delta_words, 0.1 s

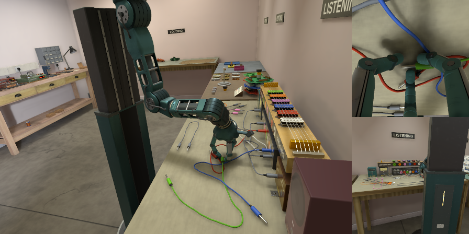R 156 489 726, -3 100 6, -81 1 -59, 28, tips 0 -22 153, 19 11 152, -19 11 152. Base. Camera 505, -4 38 92, 100 10 0

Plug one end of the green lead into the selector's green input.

R left 1 down 2 away 1 tipaway 0 open 1t500500499i500500501m499500500 B500500500
